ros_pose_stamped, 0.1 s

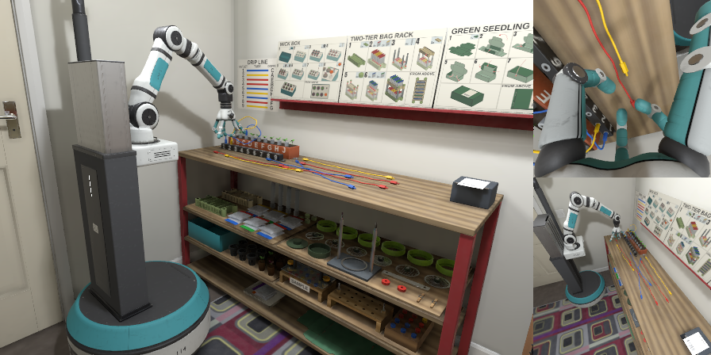R 580 71 889, 0 -4 -100, -20 98 -4, 40, tips 0 -28 132, 113 -36 129, 16 22 133, -17 22 132, -113 -36 129. Base. Camera -622 -1312 1173, 71 65 -27, 68 -74 2
pose: {position: {x: 0.5800, y: 0.0707, z: 0.8892}, orientation: {x: 0.102, y: -0.995, z: 0.018, w: 0.002}}
gripper: {position: 0.0398}
thumb: {thumb_x: 0.0000, thumb_y: -0.0283, thumb_z: 0.1322}
index: {index_x: 0.1129, index_y: -0.0363, index_z: 0.1289}
middle: {middle_x: 0.0165, middle_y: 0.0222, middle_z: 0.1328}
ring: {ring_x: -0.0168, ring_y: 0.0222, ring_z: 0.1324}
little: {little_x: -0.1130, little_y: -0.0365, little_z: 0.1288}
base: {forward: 0.0000, left: 0.0000, turn_left: 0.000}

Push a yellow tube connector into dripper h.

pose: {position: {x: 0.5799, y: 0.0702, z: 0.8853}, orientation: {x: 0.104, y: -0.994, z: 0.018, w: 0.001}}
thumb: {thumb_x: 0.0000, thumb_y: -0.0282, thumb_z: 0.1322}
index: {index_x: 0.1127, index_y: -0.0358, index_z: 0.1292}
middle: {middle_x: 0.0166, middle_y: 0.0222, middle_z: 0.1329}
ring: {ring_x: -0.0168, ring_y: 0.0221, ring_z: 0.1324}
little: {little_x: -0.1130, little_y: -0.0365, little_z: 0.1287}
base: {forward: 0.0000, left: -0.0001, turn_left: 0.000}
